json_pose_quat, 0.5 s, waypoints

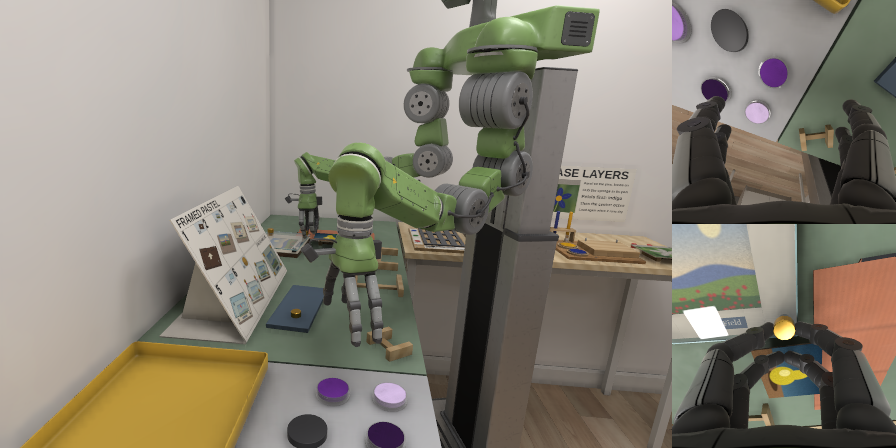R 400 -467 47, -7 2 -100, -36 -93 0, 18, tips 18 -16 146, 18 18 146, -18 7 143, -18 -7 143. L 411 393 139, 0 0 -100, 17 -98 0, 126, tips 18 74 147, 18 -74 147, -18 -74 147, -18 74 147. Base. Camera 549 1036 478, -16 -95 -26, -99 15 4
{"right": {"position": [0.400, -0.467, 0.047], "rotation": [0.005, -0.983, 0.181, 0.037], "gripper": 0.018, "thumb": [0.018, -0.016, 0.146], "index": [0.018, 0.018, 0.146], "middle": [-0.018, 0.007, 0.143], "ring": [-0.018, -0.007, 0.143]}, "left": {"position": [0.411, 0.393, 0.139], "rotation": [0.001, -0.996, -0.087, -0.001], "gripper": 0.126, "thumb": [0.018, 0.074, 0.147], "index": [0.018, -0.074, 0.147], "middle": [-0.018, -0.074, 0.147], "ring": [-0.018, 0.074, 0.147]}, "base": [0.000, 0.000, 0.000]}

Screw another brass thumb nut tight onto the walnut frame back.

{"right": {"position": [0.400, -0.467, 0.046], "rotation": [0.006, -0.983, 0.181, 0.038], "gripper": 0.033, "thumb": [0.018, -0.024, 0.147], "index": [0.018, 0.025, 0.147], "middle": [-0.018, 0.018, 0.146], "ring": [-0.018, -0.019, 0.145]}}
